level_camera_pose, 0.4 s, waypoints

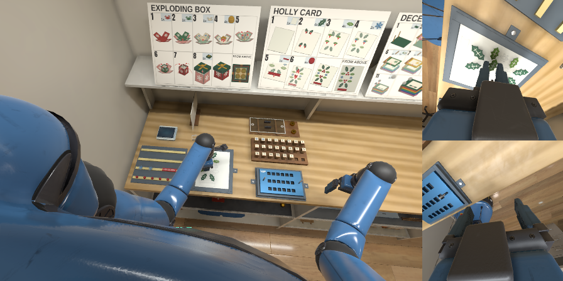R 529 802 241, 0 100 0, 92 0 -39, 94. L -24 879 401, -1 100 0, -19 0 98, 18. Base. Head 23 58. Camera 919, 0 85 53, 100 0 0
R632701310500600500592500461094 L494720350499600500481500598018 B500500500 E500500

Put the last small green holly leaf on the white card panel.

L507723348500600500481500598000 B500500499
